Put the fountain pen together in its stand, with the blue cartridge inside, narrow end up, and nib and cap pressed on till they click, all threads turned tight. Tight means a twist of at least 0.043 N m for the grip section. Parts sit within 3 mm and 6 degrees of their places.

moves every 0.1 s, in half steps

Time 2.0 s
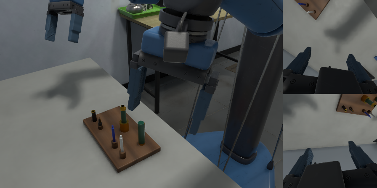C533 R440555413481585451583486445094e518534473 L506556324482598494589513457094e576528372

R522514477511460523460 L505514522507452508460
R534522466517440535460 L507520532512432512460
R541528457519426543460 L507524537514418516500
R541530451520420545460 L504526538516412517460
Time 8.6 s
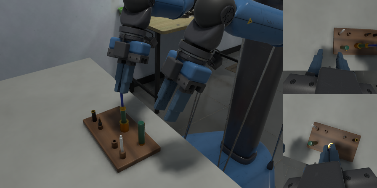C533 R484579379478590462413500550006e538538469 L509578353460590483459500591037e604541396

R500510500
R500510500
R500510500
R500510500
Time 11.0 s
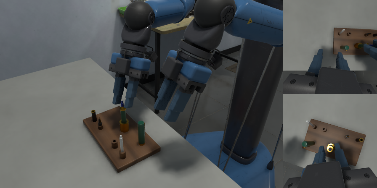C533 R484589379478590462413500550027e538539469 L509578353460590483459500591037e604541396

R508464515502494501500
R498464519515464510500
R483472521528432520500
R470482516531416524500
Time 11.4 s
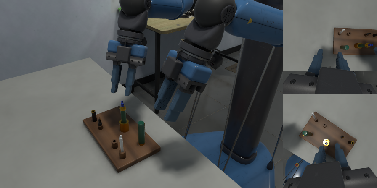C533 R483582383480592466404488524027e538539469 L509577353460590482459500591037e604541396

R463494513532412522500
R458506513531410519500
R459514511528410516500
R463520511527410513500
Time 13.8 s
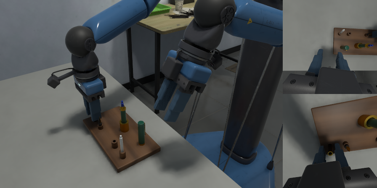C533 R461606390500600500556500417027e512522446 L509578353460590483459500591037e604541396

hold
R500500500
hold
hold
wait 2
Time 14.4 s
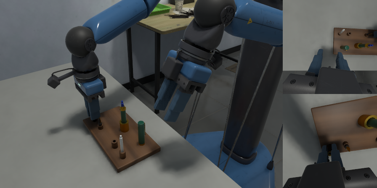C533 R461607390500600500556500417012e512522446 L509578353460590483459500591037e604541396

R500472500 L493508514498502508500
R503444499 L484516532496508518500
R513432495 L481522549492512525500
R525430490 L479522561491514531500
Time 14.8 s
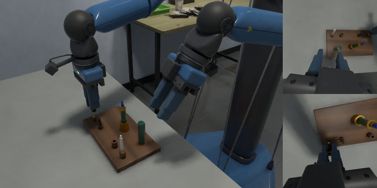C533 R462595389500600499555500417012e514525449 L506582361447583482465498594037e610541399

R539432483 L479524566491516533500
R552436476503500499500 L480526564491516533500
R560448472 L477526562490514535500
R564462469 L469528558490514535500
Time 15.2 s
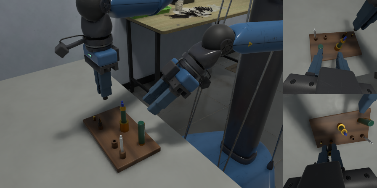C533 R474582384499600500555501417012e520527449 L500587375426565483476498597037e621541402

R560478472 L460530545490514535500
R550490475 L452530530490512531500
R533500483 L451528514493508519500
R520502490 L453526500
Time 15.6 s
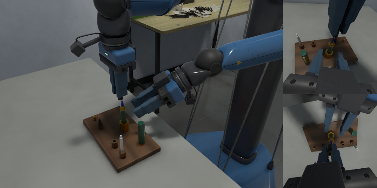C533 R483580379500600501555501417012e525528447 L490594380415550485483500599037e617541401

L454524493
R503500499 L456522494
L469516496
L481512498
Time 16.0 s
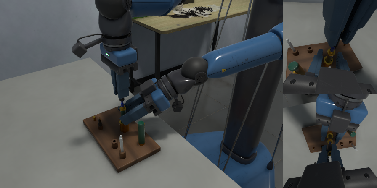C533 R484581379500600500555500417012e525528447 L483598379414550486483500599037e607541399

L492506498
L498500499
hold
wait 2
R500500500
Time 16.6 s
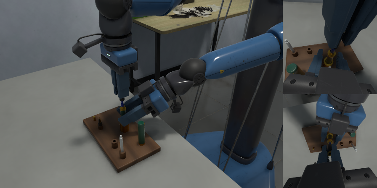C533 R484580379500600500555500417012e525528447 L481599378415550486483500599037e605541399

R500502500 L502498501
R500506500
R500508500
R502508501
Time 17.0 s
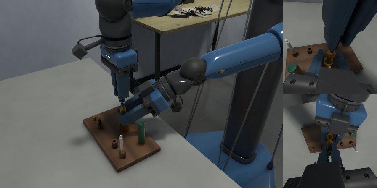C533 R484582379500600500555500417012e525528447 L482599379415550486483500599037e606541399

R502508501
R500510500
R500510500
R500508500
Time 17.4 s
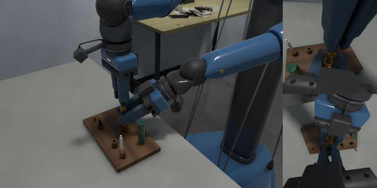C533 R484584379500600501555500417012e525528447 L482599379415550486483500599037e606541399

R500508500
R500510500
R500508500 L502500501500500500464
R500506500
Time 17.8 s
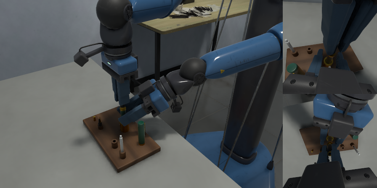C533 R484586379500600501555500417012e525528447 L482599379415550486483500599037e606541399

R502504501
hold
hold
hold
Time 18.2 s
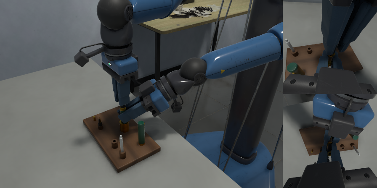C533 R484586379500600500555500417012e525528447 L482599379414550486483500599013e606541399

hold
hold
R500502500500522500500
R500502500500548500500
R500502500500574500500
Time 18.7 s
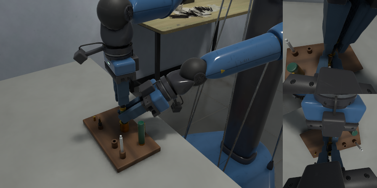C533 R484586379500600500533500406012e525528447 L482599379415550486483500599013e606541399

R500502500500596500500
R500502500500604500500
R500502500500604500500
R500502500500606500500
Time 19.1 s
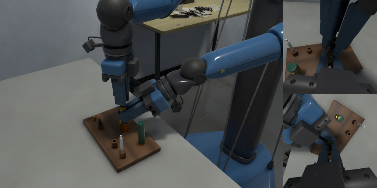C533 R484586379500600500458500409012e525528447 L482599379415550486483500599013e606541399

R500502500500606500500
R500502500500606500500
R500502500500606500500
R500502500500606500500
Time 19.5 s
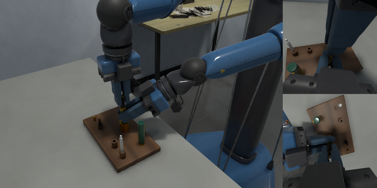C533 R484586379500600500405500468012e525528447 L482599379415550486483500599013e606541399

R500502500500606500500
R500502500500606500500
R500502500500606500500
R500502500500604500500
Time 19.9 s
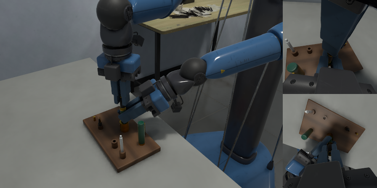C533 R484586379500600500411500545012e525528447 L482599379414550486483500599013e606541399

R500502500500604500500
R500502500500606500500
R500502500500606500500
R500502500500606500500
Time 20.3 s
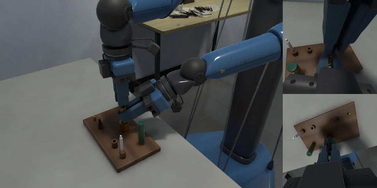C533 R484586379500600500470500595012e525528447 L482599379415550486483500599013e606541399

R500502500500606500500
R500502500500606500500
R502502501500606500500
R502502501500604500500
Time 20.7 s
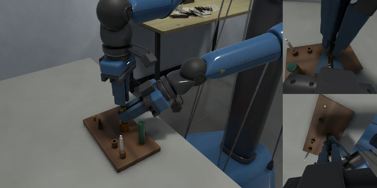C533 R484586379500600500548500588012e525528447 L482599379414550486483500599013e606541399

R502502501500604500500
R500502500500606500500
R500502500500604500500
R500502500500604500500
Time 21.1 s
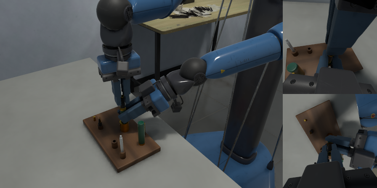C533 R484586379500600500593500536012e525528447 L482599379415550486483500599013e606541399

R500502500500602500500
R500502500500582500500
R500502500500558500510
R500502500500532500508
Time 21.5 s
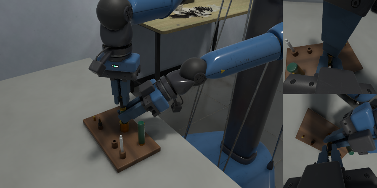C533 R484586379500600500597500475012e525528447 L482599379415550486483500599013e606541399

hold
hold
R500502500500500500500
hold
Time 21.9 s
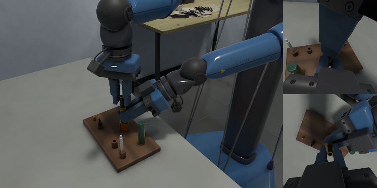C533 R484587379500600500596500470020e525528447 L482599379415550486483500599013e606541399

hold
hold
R502500501500476500500
R500500500500450500500
R500500500500426500500
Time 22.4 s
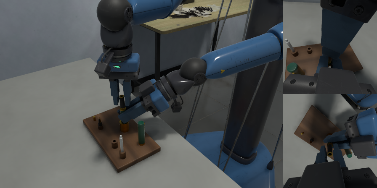C533 R484587379500600500600500496020e525528447 L482599379414550486483500599013e606541399

R500498500500404500500
R500498500500396500500
R500500500500394500500
R500500500501394498500
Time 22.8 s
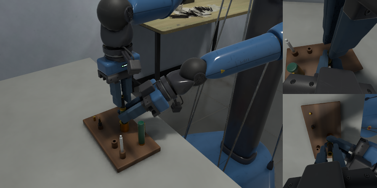C533 R484587379500600500573500569020e525528447 L482599379415550486483500599013e606541399

R502500501501394498500
R500498500500394500500
R500500500500392500500
R500500500500392500500
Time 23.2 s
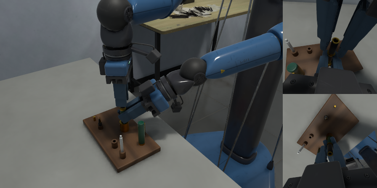C533 R484587379500600500510500600020e525528447 L482599379414550486483500599013e606541399

R500498500500394500500
R500498500500394500500
R500500500501394498500
R500500500501394498500
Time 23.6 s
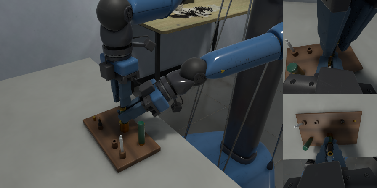C533 R484587379500600501427500568020e525528447 L482599379414550486483500599013e606541399

R500500500500394500500
R500500500500394500500
R500498500500392500500
R500498500500392500500
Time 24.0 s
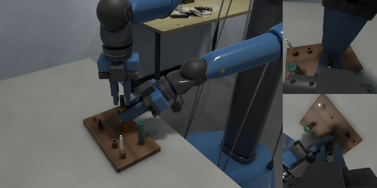C533 R484586379500600500400500493020e525528447 L482599379414550486483500599013e606541399

R502500501500394500500
R502500501500394500500
R500500500500394500500
R500500500500394500500
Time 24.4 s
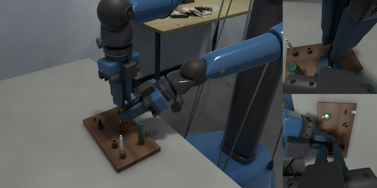C533 R484587379500600500437500423020e525528447 L482599379414550486483500599013e606541399

R500498500500398500480
R500498500500416500500
R500500500500444500500
R500500500500490500500
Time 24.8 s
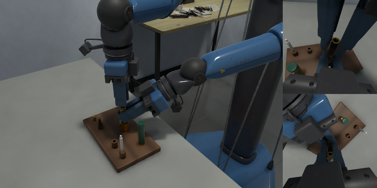C533 R484587379500600500484500401012e525528447 L482599379414550486483500599013e606541399

R500500500500536500500
R500500500500572500500
R500500500500596500500
R499500502500606500500
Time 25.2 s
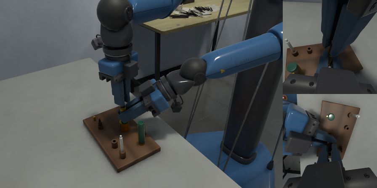C533 R484587379500600500432500427012e525528447 L482599379414550486483500599013e606541399

R499500502500606500500
R499500502500606500500
R500500500500608500500
R502500501500608500500
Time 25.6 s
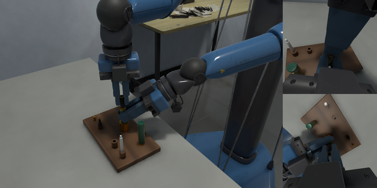C533 R484587379500600500401500490012e525528447 L482599379414550486484500599013e606541399

R502500501500606500500
R502500501500606500500
R500500500501606498500
R500500500501606498500
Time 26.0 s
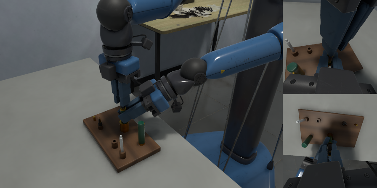C533 R484587379500600500431500573012e525528447 L482599379415550486483500599013e606541399

R500500500500606500500
R502500501500606500500
R502500501500606500500
R502500501500606500500
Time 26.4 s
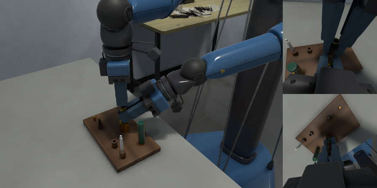C533 R484587379500600500506500600012e525528447 L482599379414550486483500599013e606541399

R500500500500608500500
R500500500500608500500 L498500499500500500500
R500500500500606500500
R502500501500606500500
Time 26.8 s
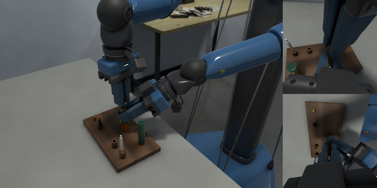C533 R484587379500600500577500564012e525528447 L482599379414550486483500599013e606541399

R502500501500606500500
R502500501501606498500
R500500500501604498500
R500500500500584500500
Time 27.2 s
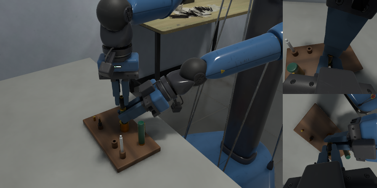C533 R484587379500600500600500491012e525528447 L482599379415550486483500599013e606541399

R500500500500560500510
R500500500500532500508
R500500500500510500500
hold
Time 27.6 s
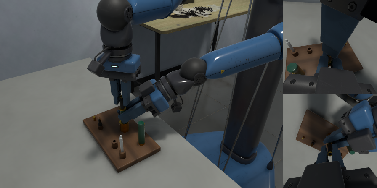C533 R484587379500600500596500471015e525528447 L482599379414550486483500599013e606541399

hold
R500498500
hold
hold
hold
